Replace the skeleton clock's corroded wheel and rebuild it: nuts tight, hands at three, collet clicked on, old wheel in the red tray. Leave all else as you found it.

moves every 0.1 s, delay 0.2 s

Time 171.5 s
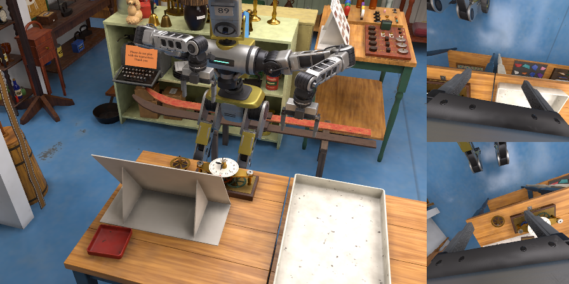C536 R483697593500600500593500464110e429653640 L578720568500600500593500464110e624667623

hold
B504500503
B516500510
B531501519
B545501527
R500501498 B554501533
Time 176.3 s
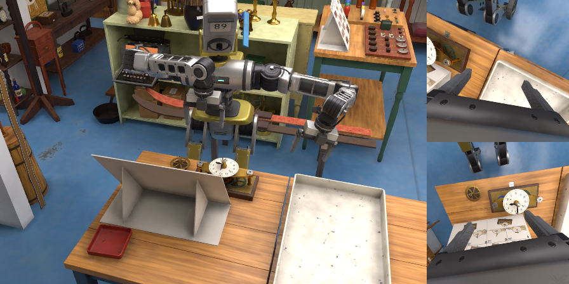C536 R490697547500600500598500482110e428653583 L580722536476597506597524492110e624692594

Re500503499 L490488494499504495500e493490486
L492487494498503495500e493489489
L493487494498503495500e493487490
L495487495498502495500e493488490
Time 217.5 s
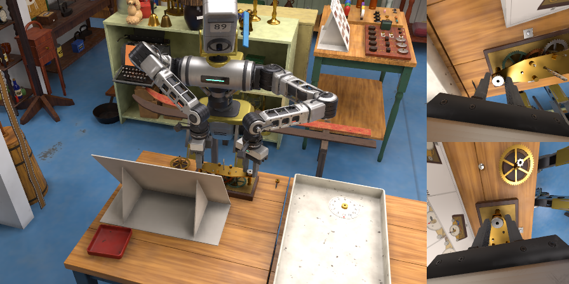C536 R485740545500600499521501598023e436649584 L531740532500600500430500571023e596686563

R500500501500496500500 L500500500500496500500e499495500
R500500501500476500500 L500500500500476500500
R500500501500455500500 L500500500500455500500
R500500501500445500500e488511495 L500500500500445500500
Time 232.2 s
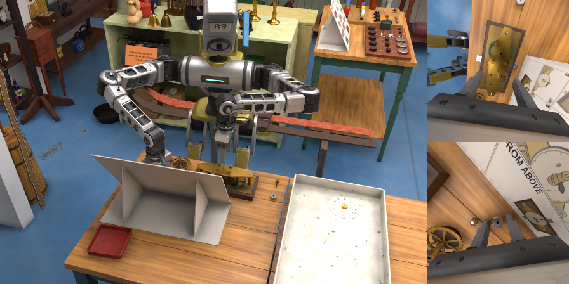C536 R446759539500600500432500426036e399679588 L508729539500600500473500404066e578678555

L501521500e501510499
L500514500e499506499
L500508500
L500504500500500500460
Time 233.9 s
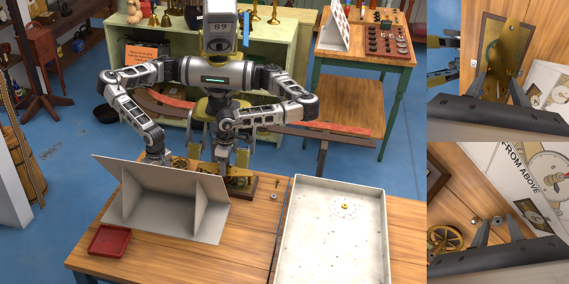C536 R446755539500600500432500426036e399677589 L508739539500600500473500404052e578681555

R511457502 L499463500
R523457503e512477498 L502464499500499500500
R537463504e522477491 L513471493500494500500
R547471505 L527479487500487500500
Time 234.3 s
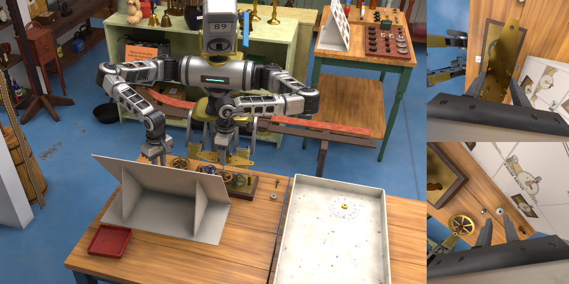C536 R450738540500600500432500426024e401669590 L508725539500600500473500404052e578675556

R553480506 L540487481500479500500e528495512
R556487506 L547495477500473500500e533498515
R557493506 L551501476500470500500e533503516
R555500506 L552504476500470500500e529506515
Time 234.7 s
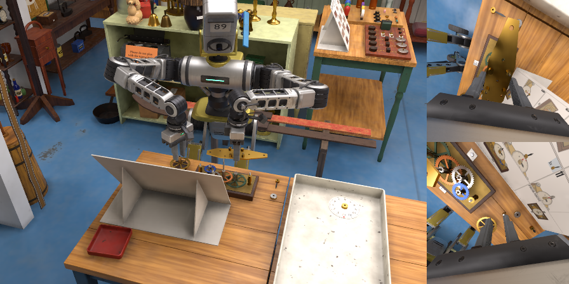C536 R472728543500600500432500426024e414662584 L524719531500600500502500400052e589673561

R547510505 L551506476500471500500e526506515
R536520504 L550508476500471500500
R519529502 L550511475500470500500
R506533501 L550514476500470499500
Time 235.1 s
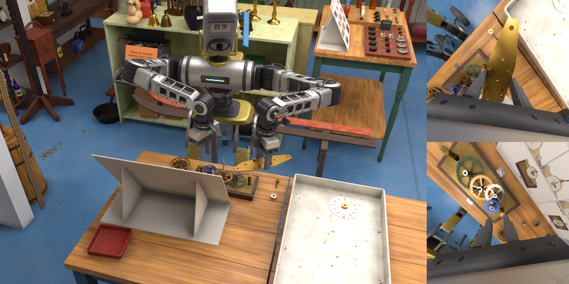C536 R493732545500600500432500426024e430663578 L546722521500600500545500411052e601676568

R500528500 L549516477500471499500
R499519500 L547518478500471500500
R500510500 L546523478499470500500e508508506
R500505500500500500476 L542528479499471500500e504508502
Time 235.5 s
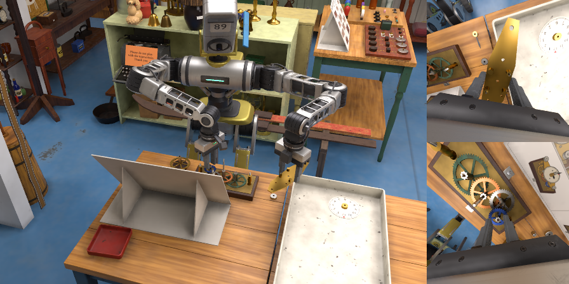C536 R494743545500600500432500426024e432668575 L568729511500600501579500439052e607681572

L532533484500477500500e502510501
L522537489500484500500e500511499
L511535495499492499500
L502530499
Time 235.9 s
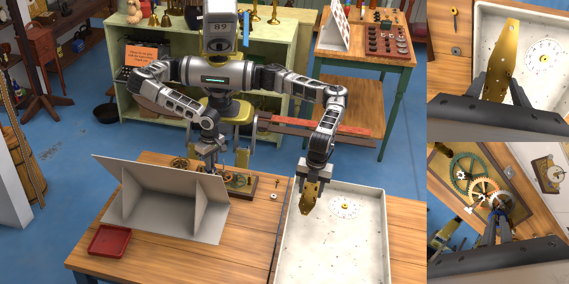C536 R494744545500600500432500426010e432669575 L583744505500600500596500471052e608685572

L498524500500500500500
L499520500
L500514500
L500509500
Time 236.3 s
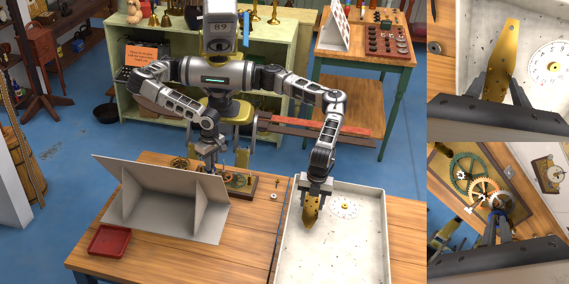C536 R494744545500600500432500426010e432669575 L583755504500600500596500473052e607689571

L499504500
L499502500500500500514
hold
hold
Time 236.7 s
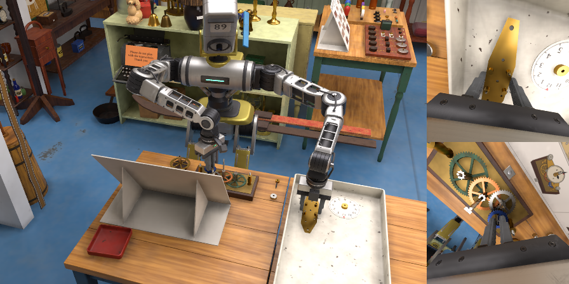C536 R494744545500600500432500426010e432669575 L583758504500600500596500473066e607691571

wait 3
R500493500 L500492500
R500485500 L500482500
R500476500 L500471500
R500471500 L499465501500501500460
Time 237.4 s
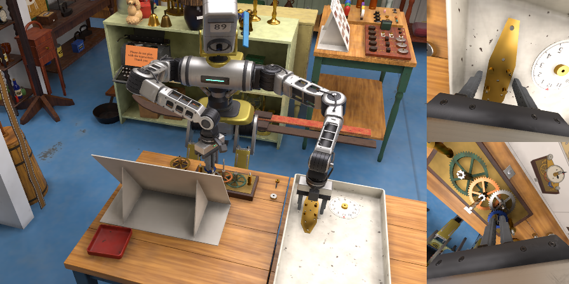C536 R494742545500600500432500426010e431668576 L583756504500600500596500473066e607689571

R500468500 L490461505500505500460
R498467501 L480460509500511500472e500483502
R485471502 L468464513500517500500
R470477503 L459470516500522500500
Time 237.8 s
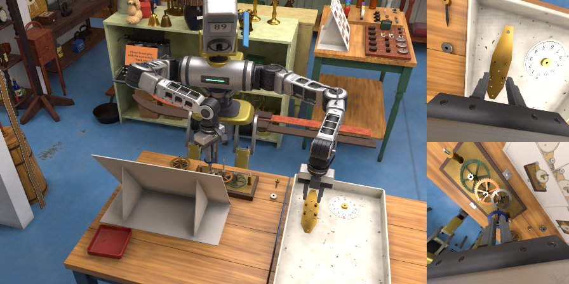C536 R494730545500600500432500426010e430662578 L580741506500600500595500468026e608684572

R456487505 L454477518501524500500
R448495506e458496521 L453480519501525500500
R444502506 L451484520500525500500
R444507507 L450486520500524500500
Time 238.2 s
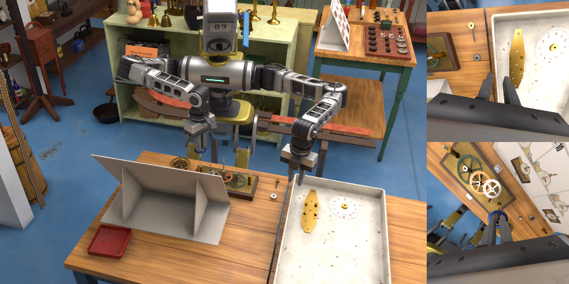C536 R480722547500600500432500426010e416659585 L563728512500600500579500439024e604680570

R444513507 L450488520500524500500e479489487
R445517506 L450490520501525500500
R448522506 L451491520501525500500
R452527505 L450493520500524500500
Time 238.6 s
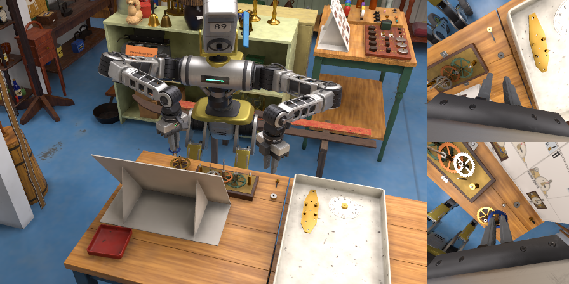C536 R455726549500600500432500426010e397663596 L541722520500600499552499415024e596675564

R462533504e480516517 L450495520500524501500
R475536503e488515509 L449497521500524501500
R488534501e494513502 L450500520500524500500
R496530500 L451503520500524500500
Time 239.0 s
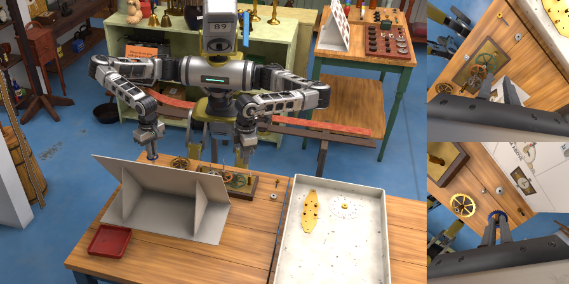C536 R437738551500600500432500426010e388671603 L519720529500600500517500402024e582673558

R499522500 L459509516501520501500e468500492
R500514500 L470517512500514501500
R501507500 L484531506500507500500
R501503500500500500514 L495542502
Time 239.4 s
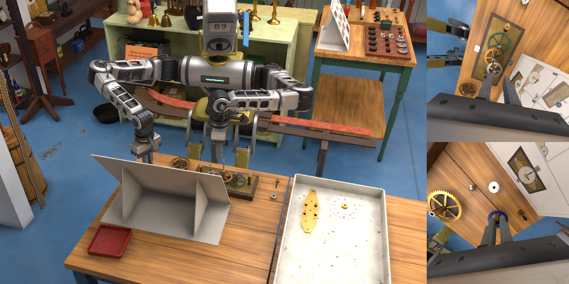C536 R435750551500600500432500426010e388675602 L500722536500600500485500401024e569674554

L500543500
R500500500 L501536500
L500526500
L500517500
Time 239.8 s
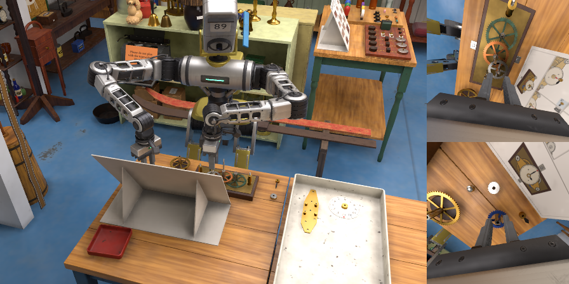C536 R435751551500600500432500426024e388675601 L497739537501600500481500402024e567682552

L500510500e500501500
L500505500500500500476
R500500500
hold
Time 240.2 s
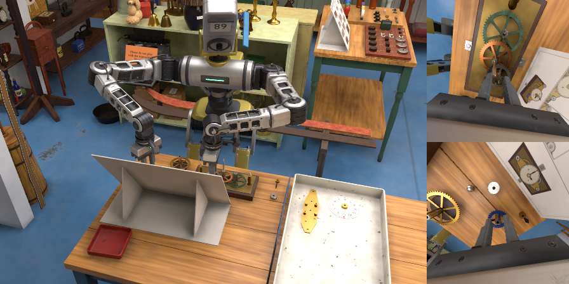C536 R435751551500600500432500426024e388675601 L497746537500600500482500402024e567684552

hold
hold
hold
L500490500
L500478500
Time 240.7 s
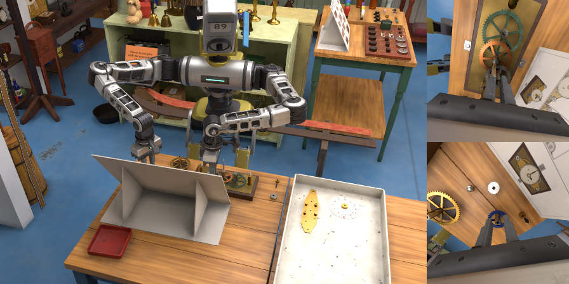C536 R435751551500600500432500426024e388675601 L497746537500600500482500402011e567684552

L501466500
L500459500
L500454500
L502453499e499476505
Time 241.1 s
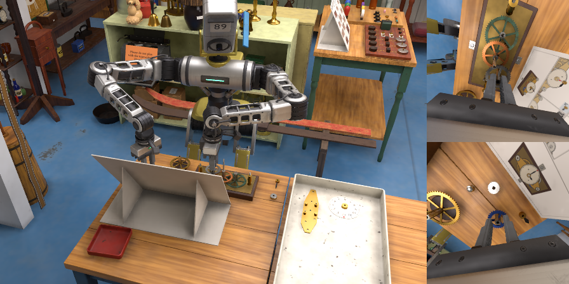C536 R435751551500600500432500426024e388675601 L497733537500600500482500402011e568679553

L510455493e505478506
L521461485e513483507
L533474477
L542488472
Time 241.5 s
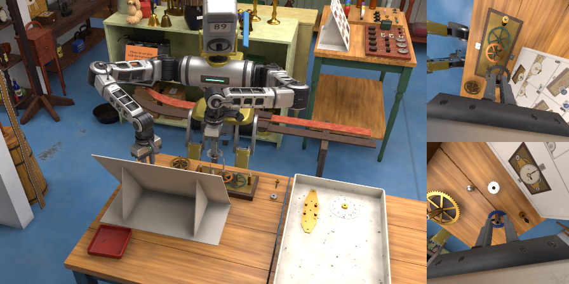C536 R435751551500600500432500426024e388675601 L502714534500600500482500402011e570670555

L546500469
L546508468
L544515469e524509506
L543520470
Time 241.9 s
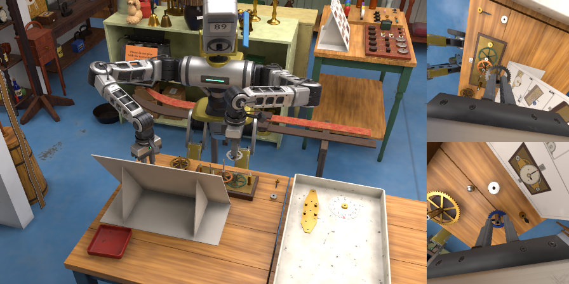C536 R435751551500600500432500426024e388675601 L521712522500600501482501402011e581672558

L541525472
L538531474
L533538477
L528543481
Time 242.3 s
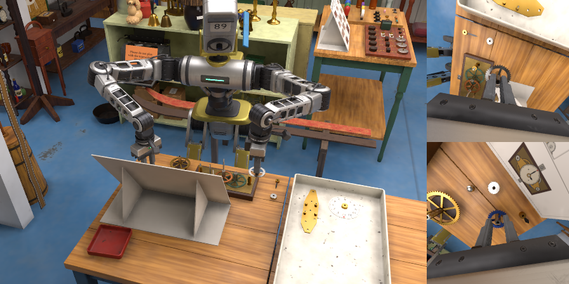C536 R435751551500600500432500426024e388675601 L539723510500600501482501402011e589678560

L519545487e507517502
L511543493e504514501
L504537497
L501530499
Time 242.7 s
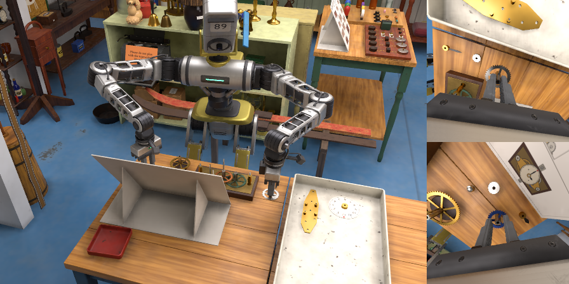C536 R435751551500600500432500426024e388675601 L548742504500600500482501402011e592686560

L499521500
L499514500
L500507500
L500503500500500500514
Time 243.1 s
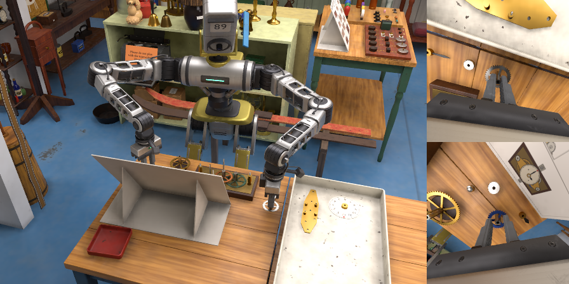C536 R435751551500600500432500426024e388675601 L548752504500600500482500402011e592690560

L500501500
hold
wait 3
L500495500
L500490500
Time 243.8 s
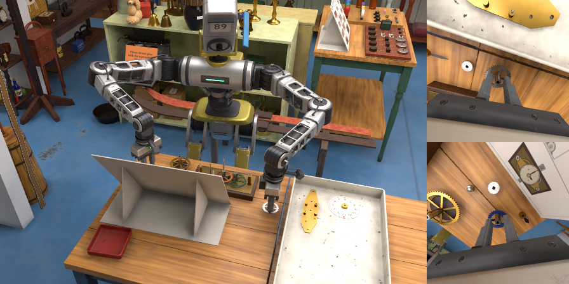C536 R435751551500600500432500426024e388675601 L548753504500600500482500402025e592690560

L500484500
L499479501
L496471504
L491465509
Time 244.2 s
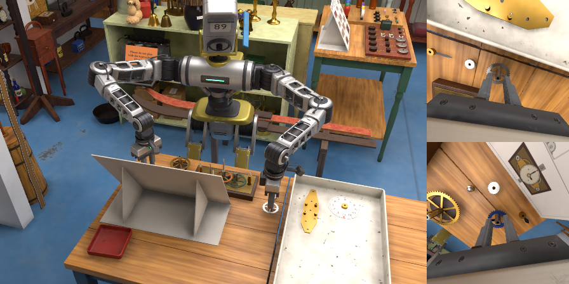C536 R435751551500600500432500426024e388675601 L548748504500600500482500402025e592689560

L481462517e498480501
L472463525500500500500
L466468530
L463474533
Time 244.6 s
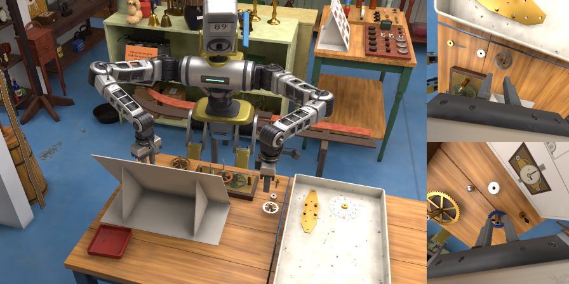C536 R435751551500600500432500426024e388676601 L540731511500600500482500402025e592681561

L462481535
L460485536
L459491537e481489494
L459496536
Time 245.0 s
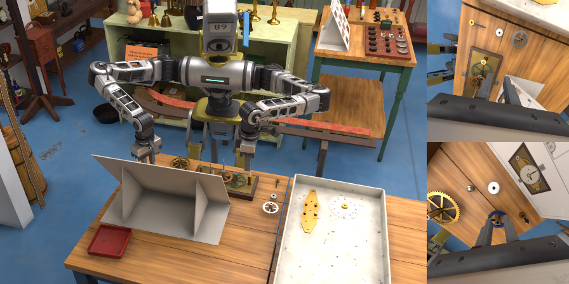C536 R435751551500600500432500426024e388676601 L523722525501600500482500402025e586676559

L466506530
L474518523
L486532512
L496541504
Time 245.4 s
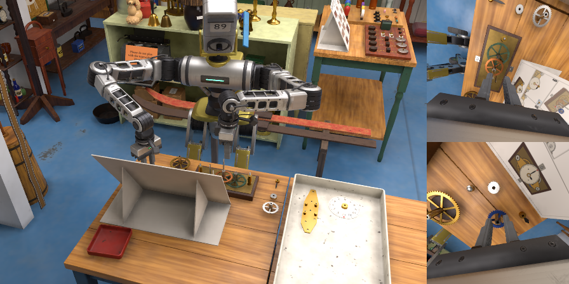C536 R435751551500600500432500426024e388675601 L508724538501600500482500402025e578675556

L500541500500500501500
L500535500e503513499
L500525500
L500517500
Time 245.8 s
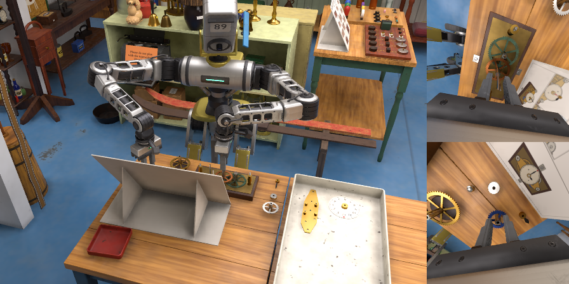C536 R435751551500600500432500426024e388675601 L507741539500600500482500402025e578683554

L500509500
L500504500
hold
hold
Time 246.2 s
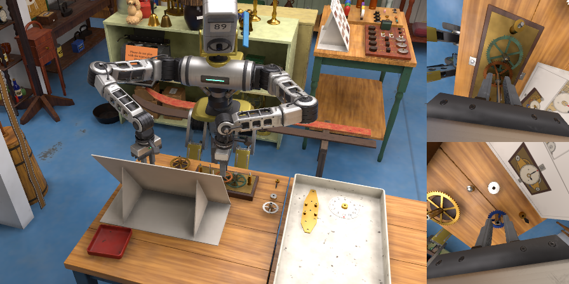C536 R435751551500600500432500426024e388675601 L507745539500600500482500402025e578685554

L500500500500500500476
hold
hold
hold
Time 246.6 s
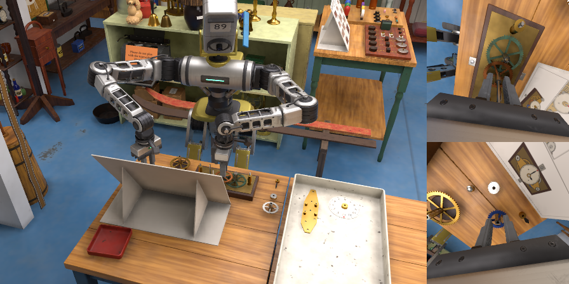C536 R435751551500600500432500426024e388675601 L507746539500600500482500402011e578685554

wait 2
L500492500
R500498500 L500482500
R500488500 L500472500
R502477500 L500466500
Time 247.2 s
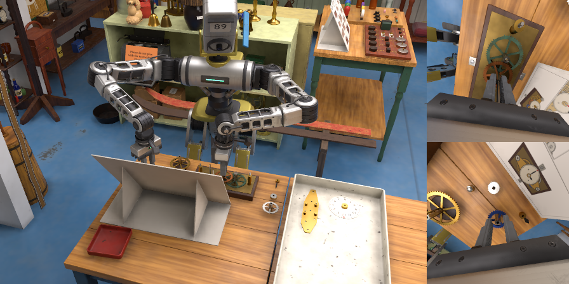C536 R435751551500600500432500426024e388675601 L507743539500600500482500402011e578683554

R510469498 L501462500
R521465496 L501460500
R535467493e521480483 L500460500e497479503
R546473491e529480476 L502462500
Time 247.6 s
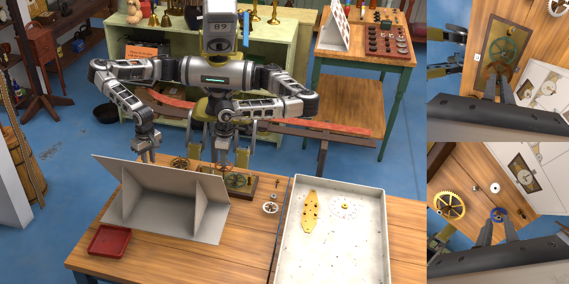C536 R438741551500600500432500426024e390670601 L507728539500600500482500402011e578677555

R552479489 L513470496
R554483489 L526480492
R555486489 L539491488
R555488489 L548499486
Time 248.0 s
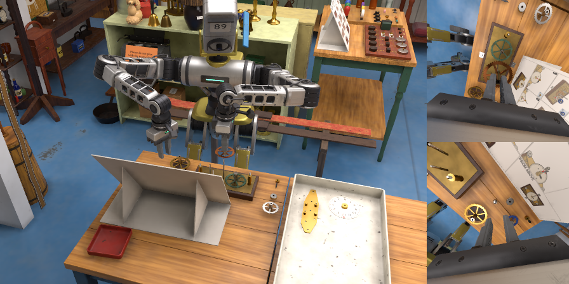C536 R458730547500600500432500426024e404663590 L511714538500600500482500402011e581671558

R555491489 L552504485e538508517
R556493489 L553506484e536507519
R556495489 L552508484
R555497489 L552509485
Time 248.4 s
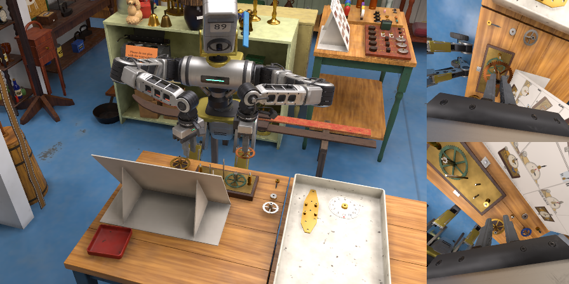C536 R482725543500600501432500426024e424662580 L532714532499600500482500402011e597674565

R556501489 L552510485
R554504489 L551510485
R545511490 L550511485
R534518492 L548511485
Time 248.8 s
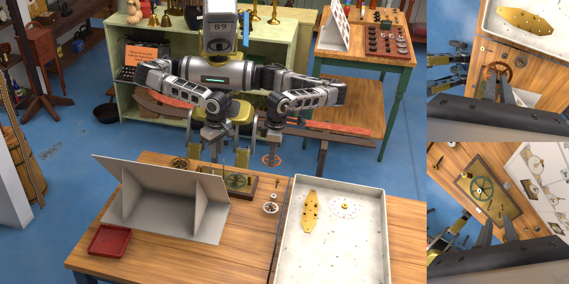C536 R506724538500600501432500426024e448665575 L554718526499600500482500402011e608680574

R518527495 L538509488e512503513
R506533498 L526506492
R499533500 L512502496
R499528500e500509498 L504501499
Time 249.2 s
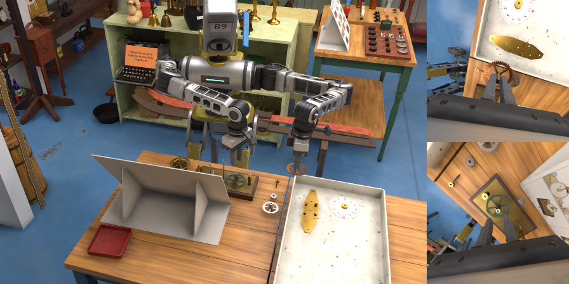C536 R518733536500600501432500426024e458672574 L573722521499600500482500402011e614682579

R499520500e499506499
R500513500
R500507500
R500503499
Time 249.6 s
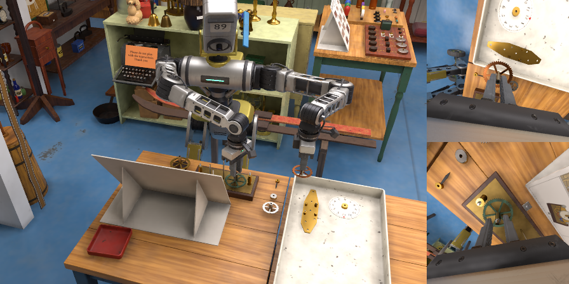C536 R518744536500600500432500426024e458676573 L575723520500600500482500402011e614682580

R500501500
hold
R500500500500500500476
hold
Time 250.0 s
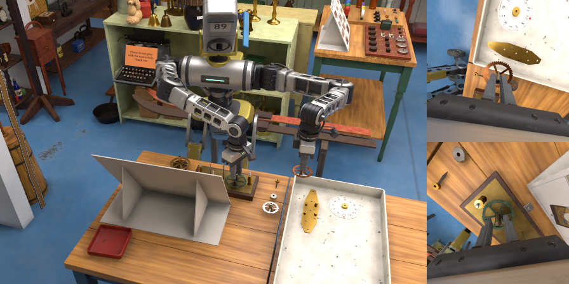C536 R518746536500600500432500426024e458676573 L575723520500600500482500402011e614682579

hold
hold
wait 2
R500491501
R500482501
